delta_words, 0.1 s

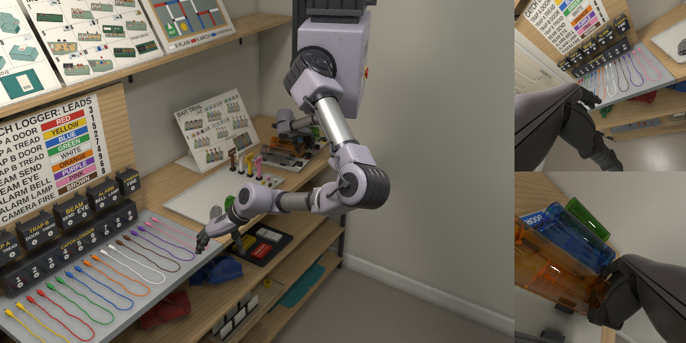R 192 1007 2031, 16 98 -7, 64 -5 77, 39, tips 15 19 124, 24 82 125, 5 65 124, -13 69 122, -33 69 109. L -119 856 1091, 0 100 0, 96 0 -28, 96, tips 15 12 123, 26 -105 124, 5 -106 125, -16 -106 122, -40 -102 103. Base. Camera 1060, -1 49 87, 100 2 0

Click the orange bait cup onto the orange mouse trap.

R left 1 down 7 near 2 close 15t504522495i498478496m500500500r500500500l500500500 L near 1 B500500500
